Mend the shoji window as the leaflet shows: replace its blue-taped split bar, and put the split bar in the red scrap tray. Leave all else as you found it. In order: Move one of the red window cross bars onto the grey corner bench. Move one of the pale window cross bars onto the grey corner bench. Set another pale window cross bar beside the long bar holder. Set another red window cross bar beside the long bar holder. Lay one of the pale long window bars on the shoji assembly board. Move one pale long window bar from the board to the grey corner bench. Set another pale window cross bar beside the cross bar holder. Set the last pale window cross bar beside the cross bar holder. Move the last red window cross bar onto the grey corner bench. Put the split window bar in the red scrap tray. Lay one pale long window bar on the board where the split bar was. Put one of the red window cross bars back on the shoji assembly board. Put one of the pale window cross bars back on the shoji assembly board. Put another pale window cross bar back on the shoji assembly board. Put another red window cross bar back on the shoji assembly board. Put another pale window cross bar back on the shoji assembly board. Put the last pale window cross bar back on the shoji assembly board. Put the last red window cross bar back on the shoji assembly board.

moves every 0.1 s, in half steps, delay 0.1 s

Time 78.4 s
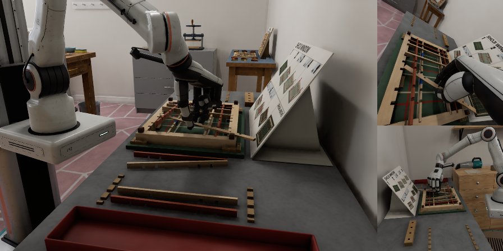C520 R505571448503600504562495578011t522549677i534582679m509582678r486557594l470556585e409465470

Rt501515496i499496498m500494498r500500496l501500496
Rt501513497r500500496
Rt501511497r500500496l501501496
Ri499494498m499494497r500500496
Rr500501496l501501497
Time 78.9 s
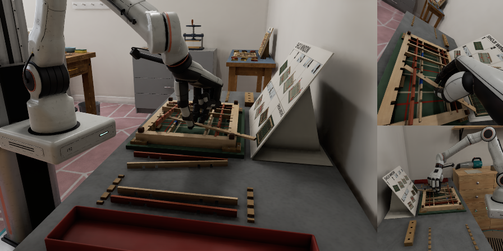C520 R505571448503600504562495578009t522552676i534583678m509583678r486557588l470556579e409465470

Rr500501496l500501497
hold
Rr499501496l500501497
R501498498
R505496496497500498500r499501497l500501497
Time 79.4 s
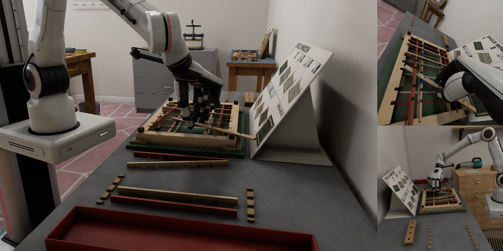C520 R505571448503600504562495578009t522552676i534582678m509583677r486558583l470558575e409465470

R506492495495500494500
R502486497492500490500r500502498
R501484496490500486500
R502482494489502485500
R505484489489504488500
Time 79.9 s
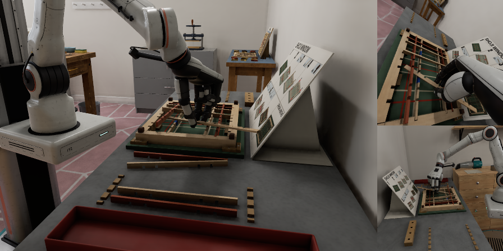C520 R507569446510599499561495579009t522552676i534582678m509582677r486560580l469559572e406464472

R507484486491506489500
R507484483492508490500
R508486481495508494500
R509490484495506497500
R507492486497504498500
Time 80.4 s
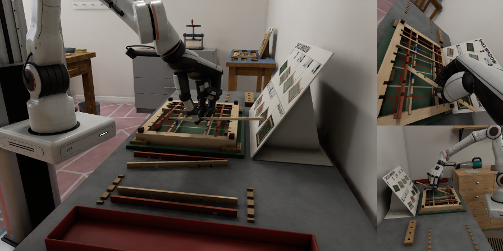C520 R510565441519598490566495575009t522552676i534582678m509582677r486560580l469559572e402462475

R508492488
R508494491499502497500
hold
R500498500500500500500
hold
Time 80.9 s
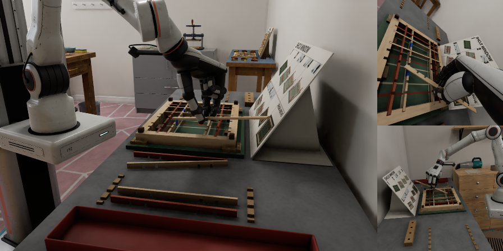C520 R512564439520597488567495574009t522552676i534582678m509582677r486560580l469559572e403462474

hold
R488488504502494501500
R478480507502486504500
R473480508504476508500
R472490512506470512500
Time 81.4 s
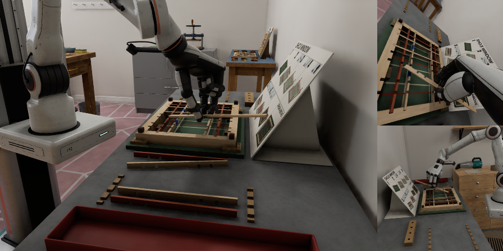C520 R510562440519598490563495577009t522552676i534582678m509582677r486560580l469559572e402462474

R474498513507468515500
R475500515507468515500
R477502516507466515500
R477506516507466515500
R477514516507468515500
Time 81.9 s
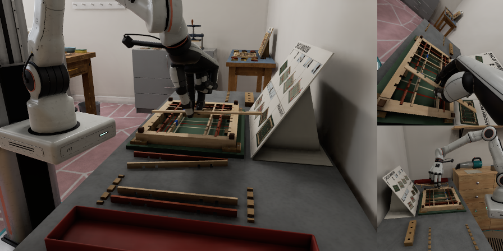C520 R502561445510600500536496593009t522552676i534582678m509582677r486560580l469559572e410466469

R476524513507470515500
R483534510506480509500
R488538506
R493530503
R496518502t500508498i499496499m500496499
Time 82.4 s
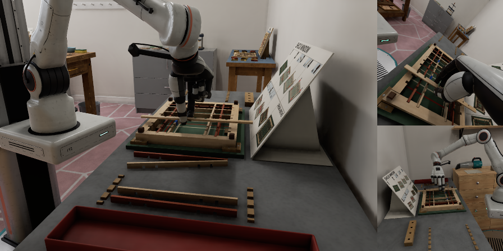C520 R497569447502600506519494598009t522552676i534582678m509582677r486560580l469559572e416469465

R499508502t500503499i500499499m500499499
R497502501t500499500i500501500m500501500
Rt500499500i500501500m500501500
Rt500498500i500502500m500502500
Rt500498500i500503500m500502500
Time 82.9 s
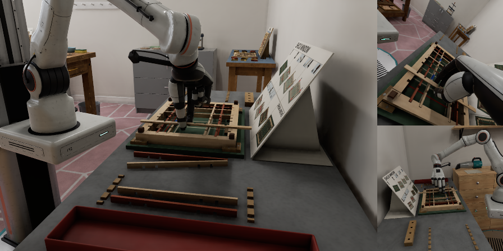C520 R497571448502600506519494598013t521550677i534584678m509584678r486560580l469559572e416469465

Rt500496500i500504500m500504500
Rt500496500i500502500m500502500r500499502l500499502
Ri500501500m500502500r500499505l500499505
Rr500496507l501496506
R499494502r500498508l501498507
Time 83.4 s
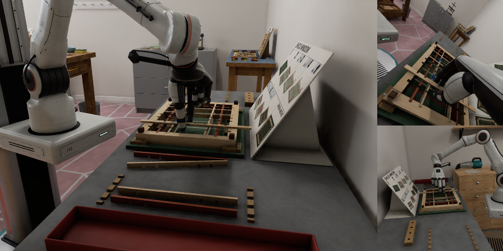C520 R497571448502600506519494598021t521545677i534587678m509588678r486559583l469558576e416469465

R499488502i500501500r500500506l500500505
R497480501r500501505l500501504
R497476501499504502500r500500503
R500474500499512502500r500500503l501500502
R499478502499520502500t500502500r500500502l501499502
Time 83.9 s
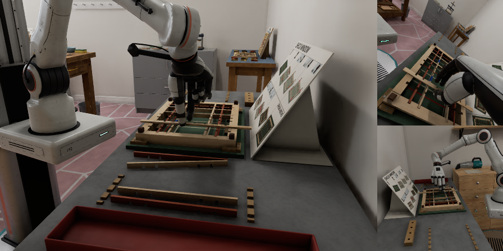C520 R497567448501600505521495598021t521545677i534588678m509588678r486557592l469556583e415469466

R497482501497530501500t500505499i500498500m500498500r500500499l501499500
R497488501497536501500t500501500i500501500m500500501r500500501l500499501
R499492502497536501500t500499500i500499500m500499500
R501494503494538501500l500500501
R501496503494538501500
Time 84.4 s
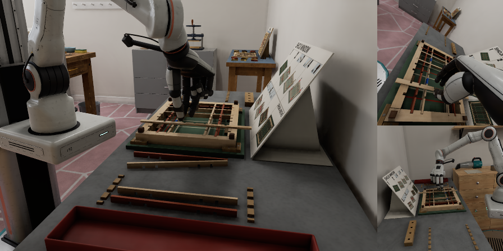C520 R498563448500600502552498585019t521547676i534587678m509587678r486557594l469555585e406464472

R501496503496538499500t500499500
R502496501497538501500
R502494501498538499500
R502496501497538498500
R502496504497538498500
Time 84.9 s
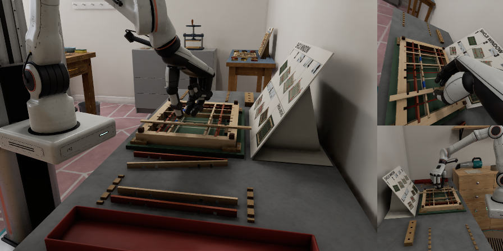C520 R499563448498600500579501561020t521546676i534587678m509587678r486557594l470555585e398460478

R502496504499536497500
R503496502499538497500
R503498502498538499500
R505498503498536499500
R503498502498538499500
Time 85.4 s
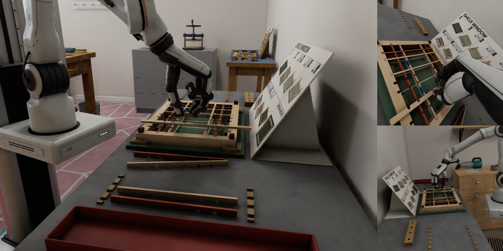C520 R500563449498600501595501533020t521546676i534587678m509587678r486557594l470555585e391459483

R503496502497538498500
R505496503497538498500
R505498503498536499500
R505498503498536499500
R505498503498536499500
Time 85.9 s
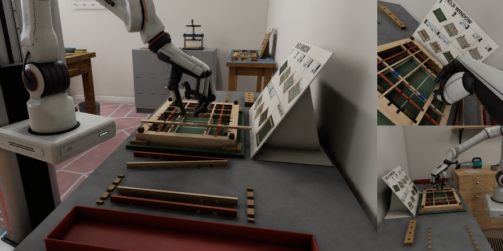C520 R501562449499600501600501497020t521546676i534587678m509587678r486557594l470555585e385458488

R505498503498536499500
R503500502498536499500
R505498503497536501500
R505498503497534501500
R506498502497534501500
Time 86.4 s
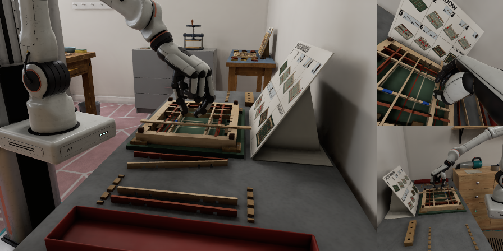C520 R503562450499600501593501463020t521546676i534587678m509587678r486557594l470555585e381458490

R504498501500534500500
R504500501500536500500
R504500501497536501500
R505500503496536499500
R505500503493538495500
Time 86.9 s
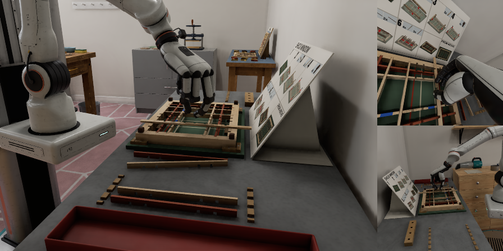C520 R505562451500600500573500432020t521546676i534587678m509587678r486557594l470555585e383458490

R502502504490536493500
R502502504487534494500
R501502506486534493500
R501502506484534491500
R501502506481534492500
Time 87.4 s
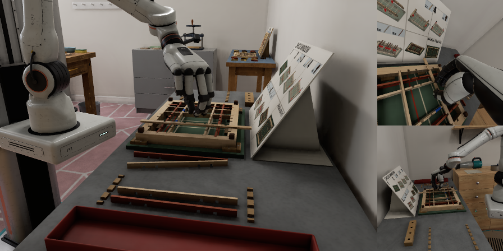C520 R506563451506599490549488414020t521546676i534587678m509587678r486557594l470555585e387458490

R502502504480532494500
R502504504482532495500
R501504506481532496500
R501504506480532498500
R503504507477532498500
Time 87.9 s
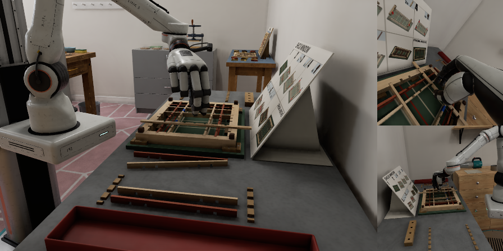C520 R507563452506595468517468407020t521546676i534587678m509587678r486557594l470555585e403461492

R502506504477530498500
R502506504477530501500
R502506504477532501500
R502506504478532504500
R501506503482526505500
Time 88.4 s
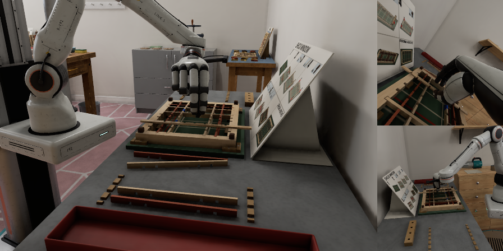C520 R507563452495586449491448415020t521546676i534587678m509587678r486557594l470555585e423469498

R499504502488516504500
R498502499492508502500
R497502498497504501500
hold
hold
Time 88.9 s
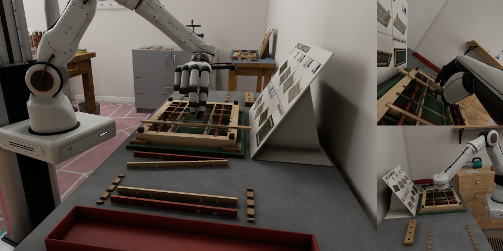C520 R507564452489582444485443419020t521546676i534587678m509587678r486557594l470555585e429473499

hold
hold
R497498498
hold
R497498498
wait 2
R497500498
R495504497
R493508495500498500500
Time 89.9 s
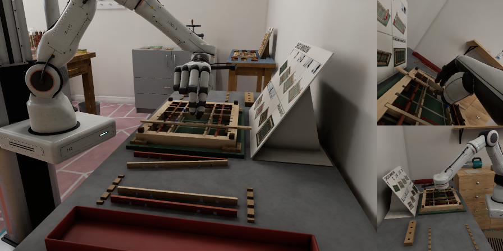C520 R507564452489582444485443419020t521546676i534587678m509587678r486557594l470555585e429473499

R493510495
R496508495
R497508493
R496508492
R496508492
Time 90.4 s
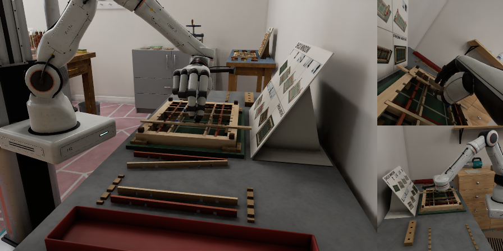C520 R507567450490582444485443419020t521546676i534587678m509587678r486557594l470555585e430473499

R497506493
R497506493
R496508492
R496508492
R496508492
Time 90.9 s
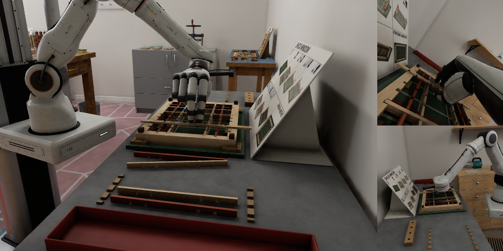C520 R506570448490582444486443419020t521546676i534587678m509587678r486557594l470555585e431474498

R496506492
R496504495
hold
hold
hold
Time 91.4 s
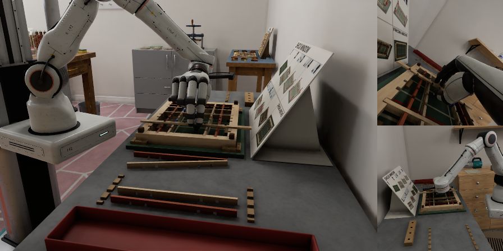C520 R506571447490582444485443419020t521546676i534587678m509587678r486557594l470555585e431474498

Rt500504500i500496500m500496500
Rt500505500m500495500
Ri500496500m500495500
Rt500504500i500496500m500495500
Rt500499500i500495500m500501500
Rt500504499i499499500m500498499r500500499l501500499
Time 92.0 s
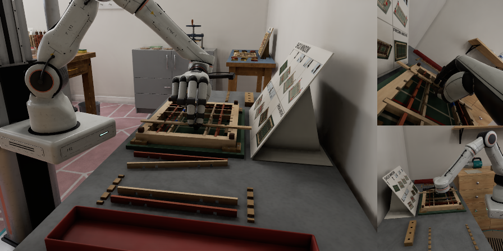C520 R506571447490582444485443419011t521549677i534582678m509582679r486557594l470555585e431474498

Rt501511496i499496498m499495497r500500496l501501497
Rt502518494i498494497m499491496l501501496
Rt502515495i499493497r500500496l501501496
Ri499494498m500494498r500500496l501501496
Rr500500496
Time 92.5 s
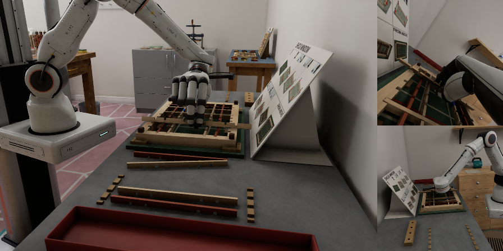C520 R506571447490582444485443419001t522557674i533580677m508579676r486557589l470556580e431474498

Rt501511497r499500496l500500497
Rr499501496l500500497
Ri499494498r500501496l500501497
Rt501512496i499493498m500493497r500501496l500501497
R498494499
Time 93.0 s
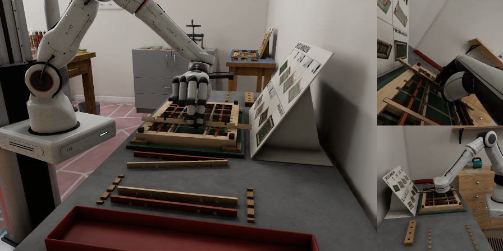C520 R506571447490582444486443419001t522557675i533580677m509579677r486558583l470558575e431474498

R498486499r499501497l500501498
R497476498
R493466493r500502499l500501499
R485464480
R472468456503500499500r500502499
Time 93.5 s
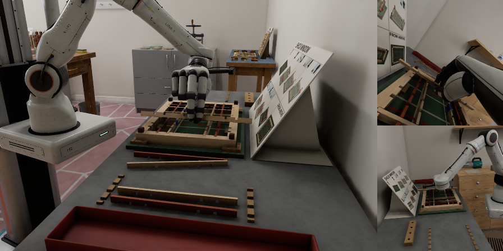C520 R505565445490582444486443419001t522556675i533579677m509578677r486560580l469559573e427471497

R461476437507498500500
R457486429513496499500
R459492425516496499500
R467494421518496498500
R479494418521494498500
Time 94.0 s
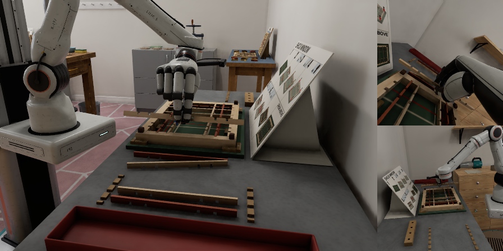C520 R496562429491588453488452413001t522556675i533579677m509578677r486561579l469559572e415465490

R495494416522494496500
R509496416522494496500
R522496416524492497500
R533494421524492497500
R540494425522494496500
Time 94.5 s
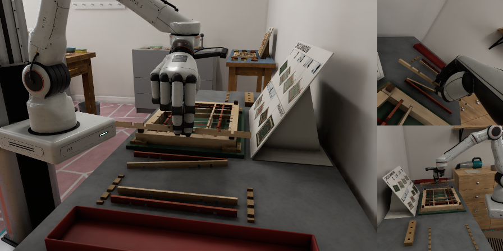C520 R498562408495596474492474404001t522556675i533579677m509578677r486561579l469559572e409463483

R544496426521494495500
R546500427521492495500
R543508430518492495500
R538528439515494496500
R531546451512496496500
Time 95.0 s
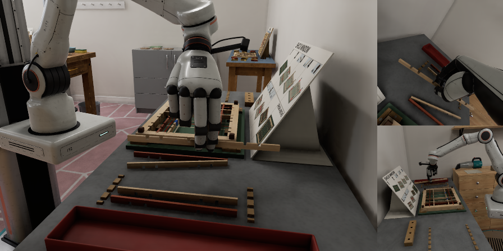C520 R510564390498600494498494400001t522556675i533579677m509578677r486561579l469559572e418468472

R518560471508498496500
R508556488
R501542498499500497500
R502524501
R499512502
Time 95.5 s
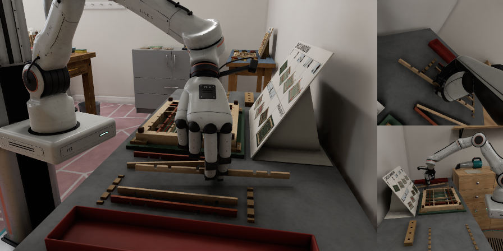C520 R514577384499600500499500400001t522556675i533579677m509578677r486561579l469559572e425474465

R499504502
hold
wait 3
R499500502
hold
hold
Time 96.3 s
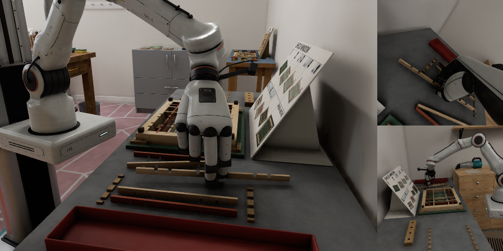C520 R514578384500600500499499400001t522556675i533579677m509578677r486561579l469559572e426475465

R499498502
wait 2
Rt500508498i499496499m499496499
Rt500501500i500499500m500499500
Rt500499500i500501500m500501500
Rm500501499
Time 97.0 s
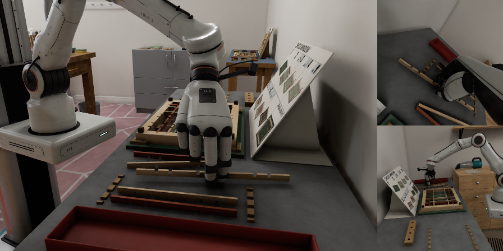C520 R514579385500600499499499400003t522555676i534580678m509579678r486561579l469559572e426475465

Rt500500499
Ri500501500
Rt500498500i500502500m500502500
hold
hold
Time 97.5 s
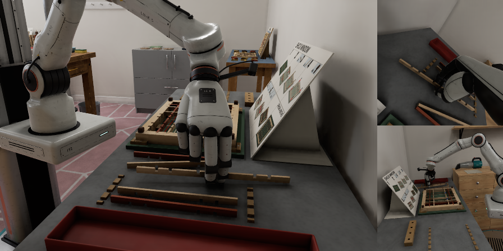C520 R514579385500600499499499400006t522554675i534582678m509581677r486561579l469559572e426475465

Rt500498501i500501500m500502501r500500504l501497504
Rt500497501i500501500m500502501r500498505l501496505
Rt500497501i500502500m500502501r500497510l500499506
Rr500499506l501499504
R500494500t500498500m500501500r500500505
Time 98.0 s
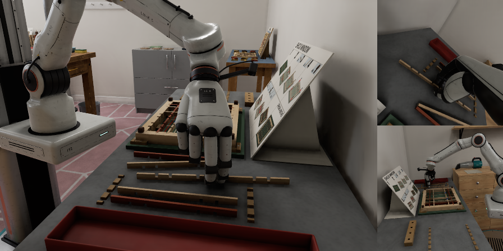C520 R514579385500600499499499400012t522550676i534584678m509584678r486558588l469556578e426475465

R497486501r500500503l501500502
R497474501t500499500l500500502
R497456501r500500503l500500502
R498446513t500503500i500497500m500497500r500499503l500500504
R495444545i500499500m500499500r500499501l501500503
